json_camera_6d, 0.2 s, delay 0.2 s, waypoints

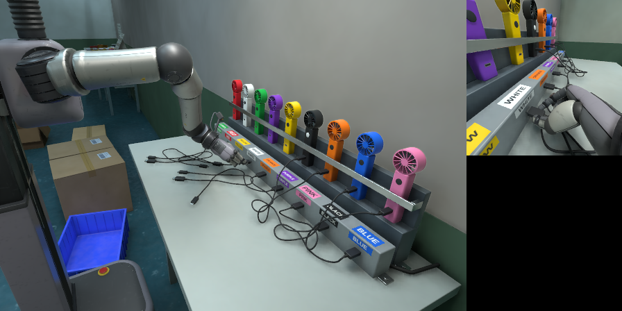R 34 18 957, 66 48 58, 43 39 -81, 4, tips 12 28 104, 13 52 105, 6 38 52, -8 37 47. Base. Camera 1269, 1 -90 -43
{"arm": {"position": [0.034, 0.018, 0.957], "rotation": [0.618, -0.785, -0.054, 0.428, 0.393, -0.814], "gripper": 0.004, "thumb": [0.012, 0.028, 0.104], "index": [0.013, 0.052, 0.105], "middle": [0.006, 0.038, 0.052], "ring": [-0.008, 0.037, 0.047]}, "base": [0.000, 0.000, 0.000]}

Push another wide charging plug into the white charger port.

{"arm": {"position": [0.040, 0.017, 0.960], "rotation": [0.605, -0.793, -0.065, 0.433, 0.396, -0.810], "gripper": 0.000, "thumb": [0.016, 0.055, 0.091], "index": [0.018, 0.024, 0.091], "middle": [0.006, 0.038, 0.052], "ring": [-0.008, 0.037, 0.047]}, "base": [0.000, 0.001, 0.000]}
